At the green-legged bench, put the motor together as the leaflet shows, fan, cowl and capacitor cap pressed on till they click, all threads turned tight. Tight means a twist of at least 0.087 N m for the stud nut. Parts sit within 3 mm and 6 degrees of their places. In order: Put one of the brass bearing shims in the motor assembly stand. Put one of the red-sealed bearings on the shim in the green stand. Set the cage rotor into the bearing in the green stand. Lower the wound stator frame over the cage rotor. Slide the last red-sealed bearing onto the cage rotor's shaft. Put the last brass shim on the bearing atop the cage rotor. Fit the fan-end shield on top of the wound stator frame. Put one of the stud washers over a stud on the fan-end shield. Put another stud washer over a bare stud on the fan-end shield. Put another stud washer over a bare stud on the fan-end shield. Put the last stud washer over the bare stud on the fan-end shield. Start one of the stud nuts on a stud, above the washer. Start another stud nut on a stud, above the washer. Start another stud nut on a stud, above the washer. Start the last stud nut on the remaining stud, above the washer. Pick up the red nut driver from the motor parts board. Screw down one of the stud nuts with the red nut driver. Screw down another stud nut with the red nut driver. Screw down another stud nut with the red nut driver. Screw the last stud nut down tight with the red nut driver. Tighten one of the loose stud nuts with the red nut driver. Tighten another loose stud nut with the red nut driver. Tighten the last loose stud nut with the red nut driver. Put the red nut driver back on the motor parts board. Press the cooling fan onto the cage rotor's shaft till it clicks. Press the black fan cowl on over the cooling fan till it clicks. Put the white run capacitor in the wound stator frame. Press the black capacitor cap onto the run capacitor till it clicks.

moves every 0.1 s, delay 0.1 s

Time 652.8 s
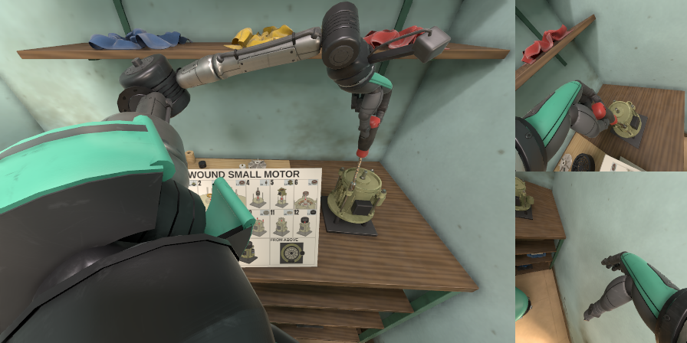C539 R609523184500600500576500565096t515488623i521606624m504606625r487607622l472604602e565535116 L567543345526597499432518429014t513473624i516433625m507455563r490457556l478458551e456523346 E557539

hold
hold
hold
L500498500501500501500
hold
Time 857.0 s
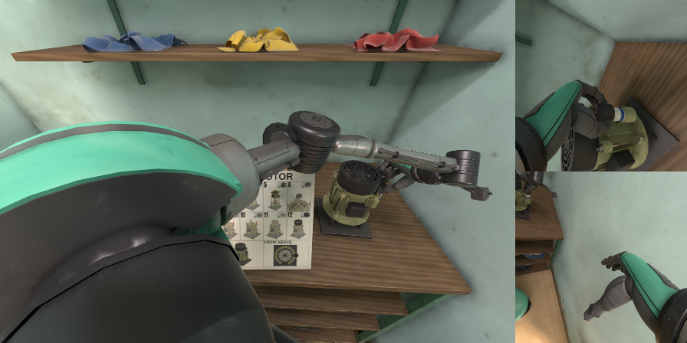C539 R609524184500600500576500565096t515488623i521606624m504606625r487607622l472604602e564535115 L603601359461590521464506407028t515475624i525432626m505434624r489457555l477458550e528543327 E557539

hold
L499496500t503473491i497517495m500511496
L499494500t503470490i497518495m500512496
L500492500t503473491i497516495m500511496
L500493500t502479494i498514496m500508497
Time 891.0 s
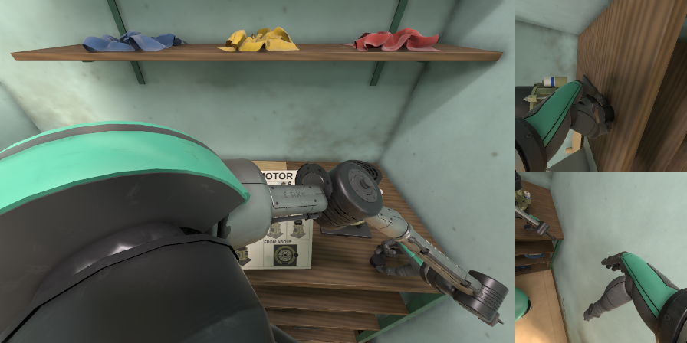C539 R609524184500600500576500565096t515488623i521606624m504606625r487607622l472604602e565535116 L597638316447580528453500412033t515479625i524432626m506430625r491460566l479461559e540556305 E557539

Lt501486497r500500497
Lt501486497i499509498m500508498r499500497l501500497
hold
Lr500500497l500500498
Lr500499497l500500498
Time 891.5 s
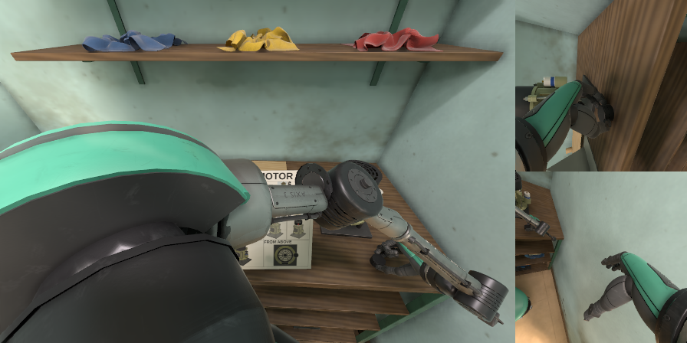C539 R609524184500600500576500565096t515488623i521606624m504606625r487607622l472604602e565535116 L597638316447580528453500412030t515476624i524432625m506431625r490460561l479461555e540556304 E557539

hold
Lr500499497l500499498
L500499500e498504501
L500493500e497503505
L500486500r499499499l500499499
L501476500
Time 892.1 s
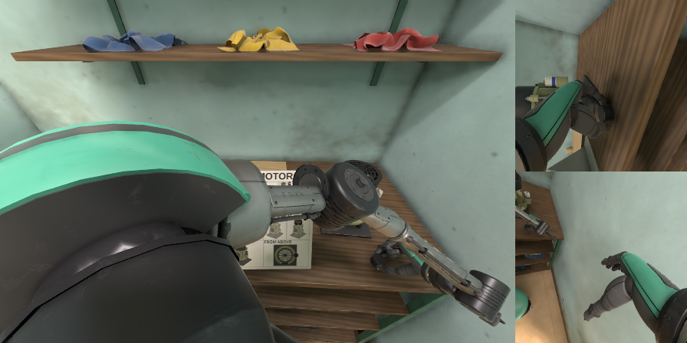C539 R609524184500600500576500565096t515488623i521606624m504606625r487607622l472604602e564535116 L597636316447580528453500412030t515477624i524432625m506431625r490459557l479460552e539557305 E557539

L502467501500499500500
L506457507t502485497r500499499l500499499
L509453515500498500500
L510454527e498473513
L510458538
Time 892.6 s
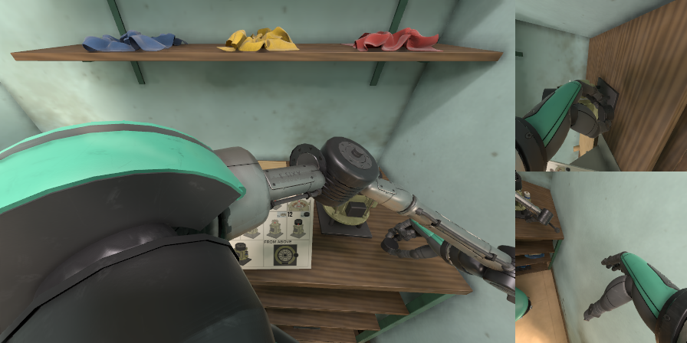C539 R609524184500600500576500565096t515488623i521606624m504606625r487607622l472604602e565535116 L599619319448581527454500411030t515477624i524433625m506431625r490458556l478459551e539549312 E557539

L509464546500499500500
L509469547
L507475545500499500500
L506479541
L505484536
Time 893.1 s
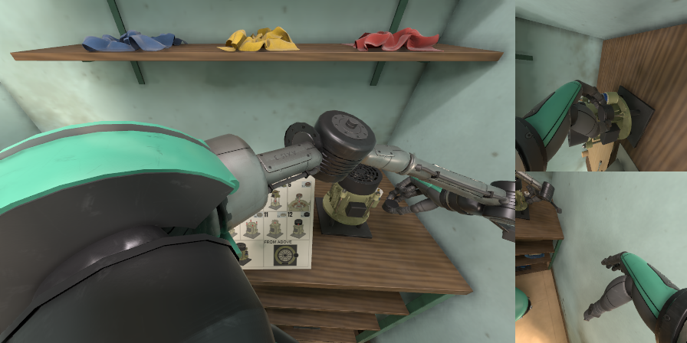C539 R609524184500600500576500565096t515488623i521606624m504606625r487607622l472604602e565535115 L604602340447581526456500410030t515477624i524433625m506431625r490458556l478459551e537539317 E557539

L505488530
L504494523
L503497517
L501500511
L501501507
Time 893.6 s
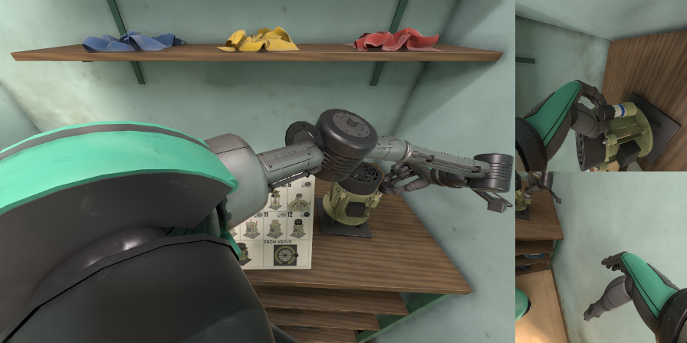C539 R609524184500600500576500565096t515488623i521606624m504606625r487607622l472604602e565535116 L606597354447581526456500410030t515477624i524433625m506431625r490458556l478459551e537539317 E557539

L500501504
hold
hold
hold
L499500500
L497500501500500499500
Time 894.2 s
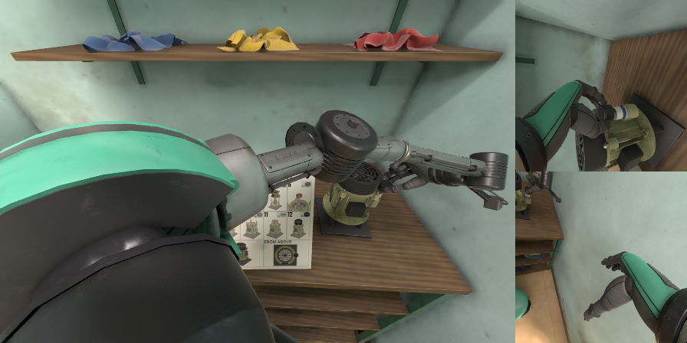C539 R609524184500600500576500565096t515488623i521606624m504606625r487607622l472604602e565535116 L606597357447581526456500410030t515477624i524433625m506431625r490458556l478459551e537539316 E557539

L495501503
L494501503
L495503502
L497504502
L499505501500499500500
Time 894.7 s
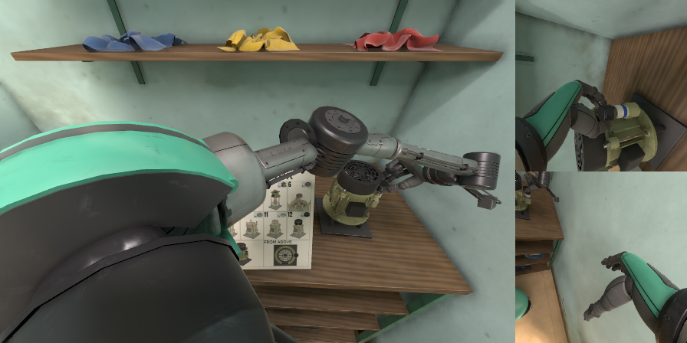C539 R609524184500600500576500565096t515488623i521606624m504606625r487607622l472604602e565535115 L604598358448581526456501410030t515477624i524433625m506431625r490458556l478459551e535539320 E557539

L500506500
L500506499
L500506500
L499505500
L499506500
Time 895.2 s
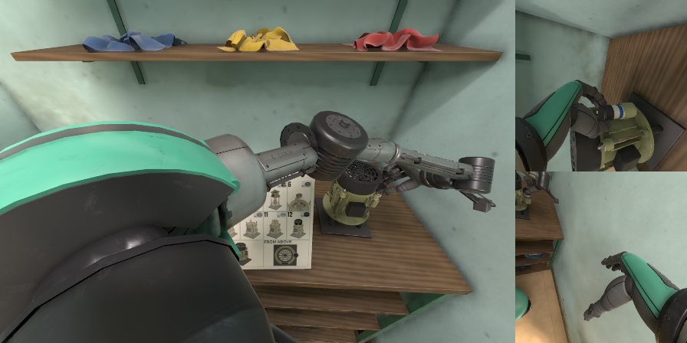C539 R609524184500600500576500565096t515488623i521606624m504606625r487607622l472604602e565535116 L604601358447581526457501410030t515477624i524433625m506431625r490458556l478459551e535540319 E557539

L500505500
L500504500
hold
hold
hold
Lt501477494i498511497m499511496
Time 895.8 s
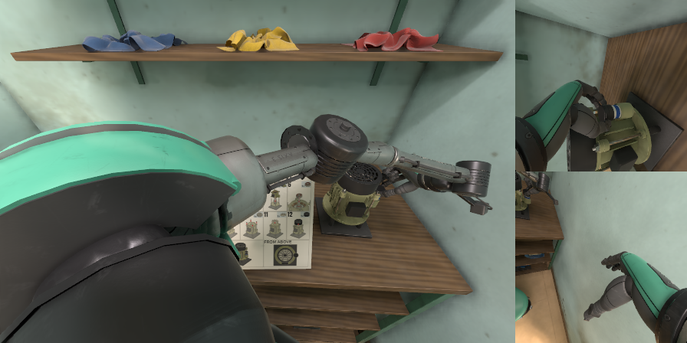C539 R609524184500600500576500565096t515488623i521606624m504606625r487607622l472604602e565535116 L603603358448581526457501410030t515477624i524433625m506431625r490458556l478459551e535542319 E557539

Lt502469489i498515495m499514494
L500501500i498516495m499515494
L500502501t503469489i498517495m500516494
L500503501r500499500
L500505500
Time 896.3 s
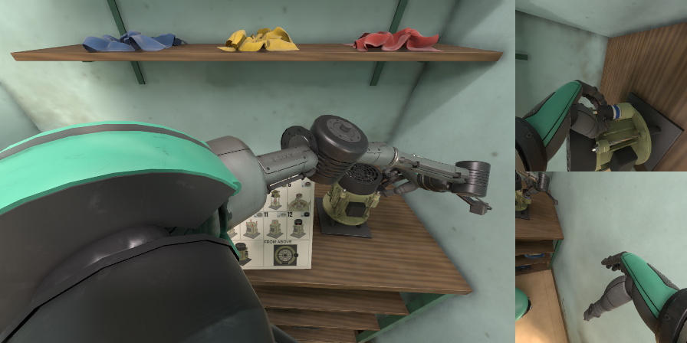C539 R609524184500600500576500565096t515488623i521606624m504606625r487607622l472604602e565535116 L604603358448581526457501410029t514476624i524433625m506431625r490458556l478459551e535542319 E557539

L500506500
L500508500
L499508500500501500500
L499509500t507468489
hold
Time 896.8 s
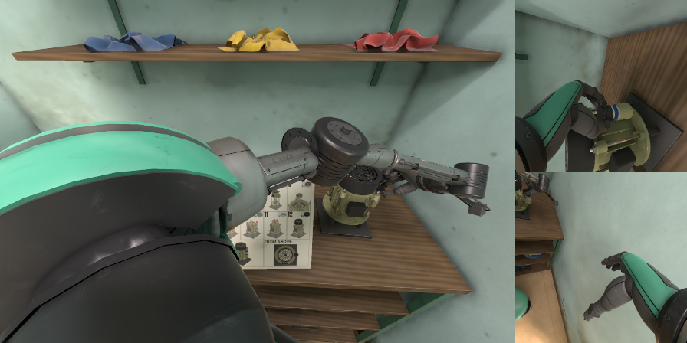C539 R609524184500600500576500565096t515488623i521606624m504606625r487607622l472604602e565535116 L604604358448581527457502410029t512476624i524434625m506431625r490457556l478459551e536543318 E557539

hold
L499507500499500501500
L499505500
L499503500
L499501500
L499500500
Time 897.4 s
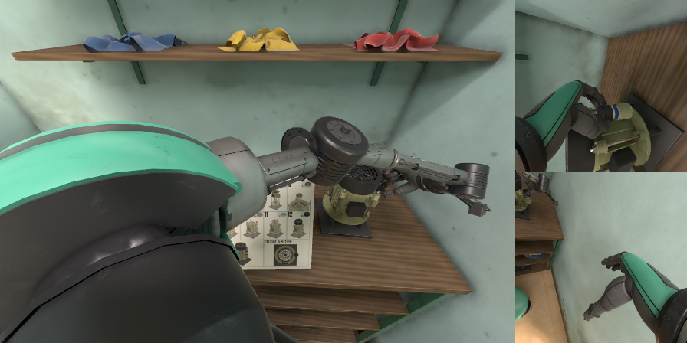C539 R609524184500600500576500565096t515488623i521606624m504606625r487607622l472604602e565535116 L604604358448581527457502410029t513476624i524434625m506431625r490457556l478459551e536542318 E557539

hold
hold
Lt505475493i498512497m499512496
Lt501491498i499504499m500504499
Lt500501500i500499500m500499500
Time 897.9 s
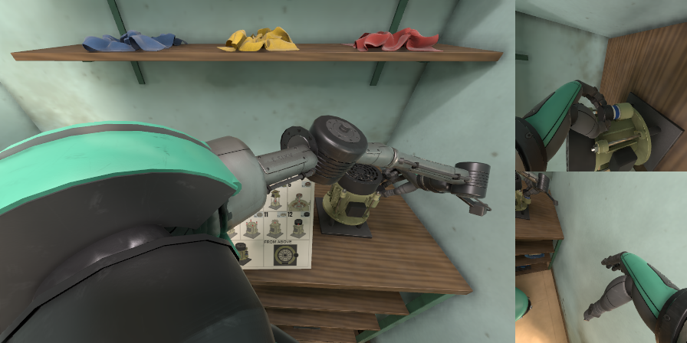C539 R609524184500600500576500565096t515488623i521606624m504606625r487607622l472604602e565535116 L604603358448581526456501410029t514476624i524434625m506432625r490457556l478459551e535542319 E557539

Lt500501500i500499500
Lt500502500i500498500m500498500
Lt500502500i500498500m500498500
Lt500505500i500494500m500494500r500501501l500501501
Lt501508500i500490500m500490500r500500503l501502503
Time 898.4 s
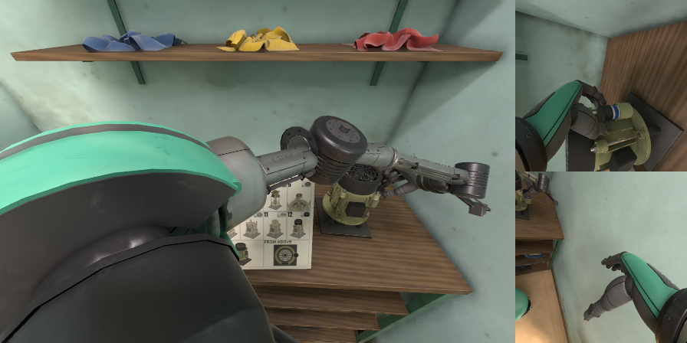C539 R609524184500600500576500565096t515488623i521606624m504606625r487607622l472604602e565535116 L603604358447581526456501410035t514480624i524430626m506428625r490457556l478459551e535542319 E557539

Lt501506500m500493500r500501505l501502505
Lr500503505
Lr500502505
Lr500500503l500500502
Lr500499503
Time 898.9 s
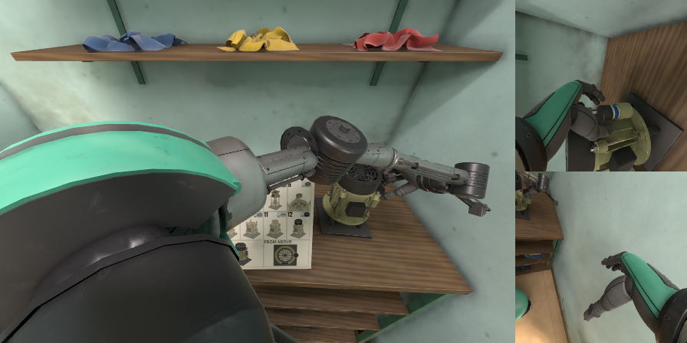C539 R609524184500600500576500565096t515488623i521606624m504606625r487607622l472604602e565535116 L603604358447581526456501410051t515486624i524421626m506420625r490460563l479461556e535542319 E557539

Lr500500502l500500502
Lt500499500
Lr500501501l500500502
L500499500r500501501
L502495500
L504489500l501500501
L507480500
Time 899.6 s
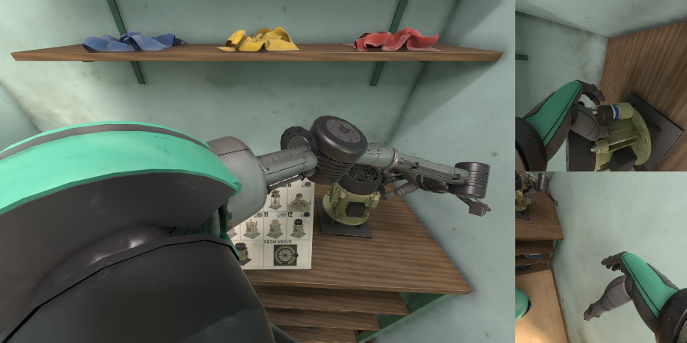C539 R609524184500600500576500565096t515488623i521606624m504606625r487607622l472604602e565535116 L604603358447581526456501410050t515486624i524421626m506420625r490460566l478461559e535542318 E557539

L508472499
L507464496
L505459493
L501459490e500475502
L498463487e497477504
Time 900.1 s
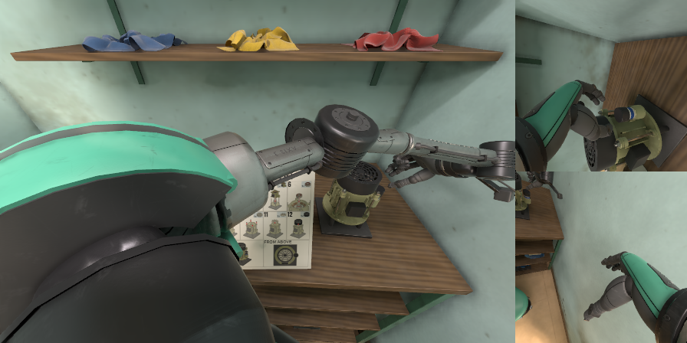C539 R609524184500600500576500565096t515488623i521606624m504606625r487607622l472604602e564535116 L607589356448581526456501410050t515486624i524421626m506420625r490460566l479461560e537536317 E557539

L497469487
L498474488
L498480491
L499485493
L499489496
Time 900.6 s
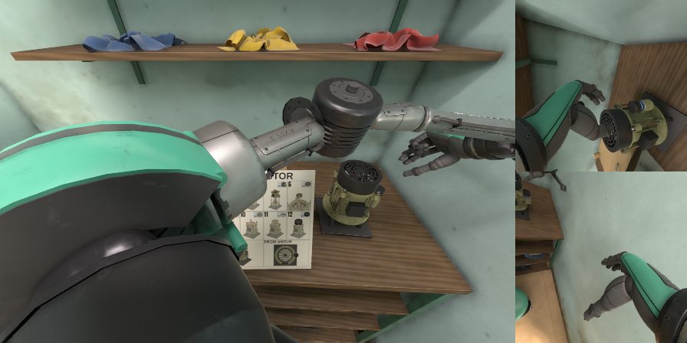C539 R609523184500600500576500565096t515488623i521606624m504606625r487607622l472604602e565535116 L606573350448581526456501410050t515486624i524421626m506420625r490460566l479461560e535527319 E557539

L499492497
hold
hold
hold
hold
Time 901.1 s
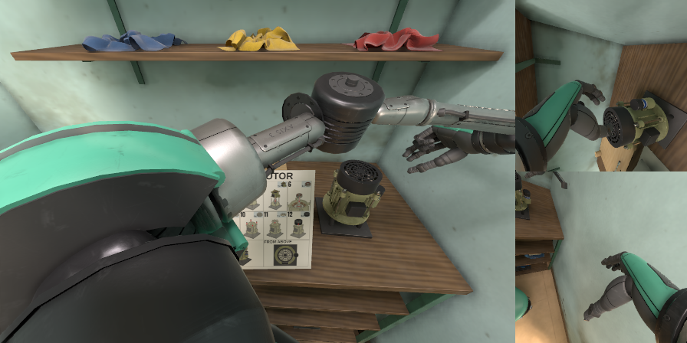C539 R609524184500600500576500565096t515488623i521606624m504606625r487607622l472604602e565535116 L606570349448581526456501410050t515486624i524421626m506420625r490460566l479461560e535525319 E557539

hold
hold
hold
hold
hold
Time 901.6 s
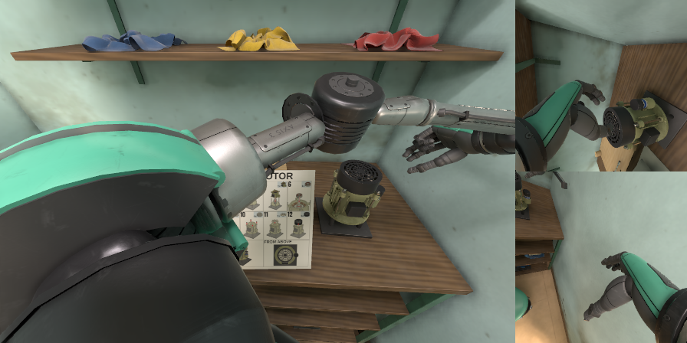C539 R609524184500600500576500565096t515488623i521606624m504606625r487607622l472604602e565535116 L606570349448581526456501410050t515486624i524421626m506420625r490460566l479461560e535525319 E557539

hold
hold
hold
hold
hold
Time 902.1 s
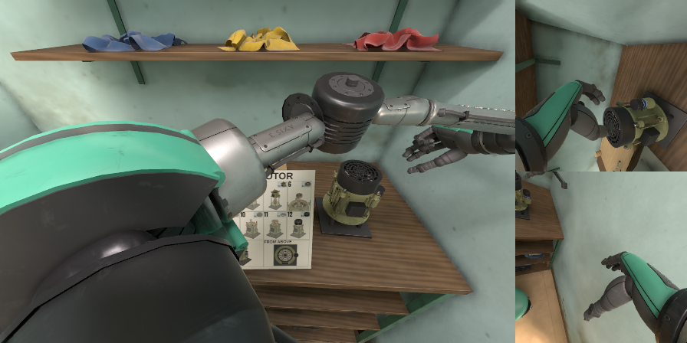C539 R609524184500600500576500565096t515488623i521606624m504606625r487607622l472604602e565535116 L606570349448581526456501410050t515486624i524421626m506420625r490460566l479461560e535525319 E557539

done
